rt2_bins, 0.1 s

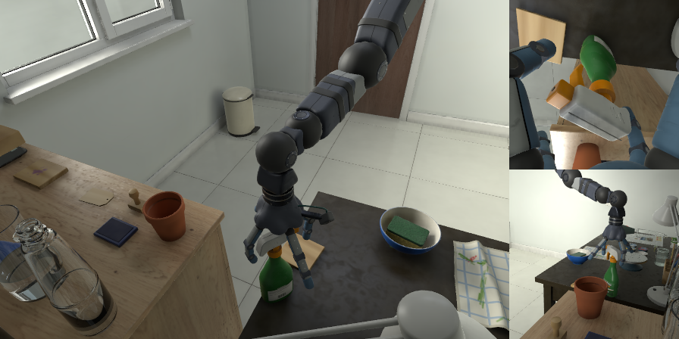R 482 134 177, 0 0 -100, 100 -8 0, 114, tips 0 -65 147, 114 0 129, 0 65 147, -114 0 129. Base. Camera 709 518 745, -34 -71 -62, -87 49 -8

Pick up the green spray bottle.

0 128 128 128 128 128 128 76 128 129 127 128 128 128 128 126 128 128 128 128 128 128 128
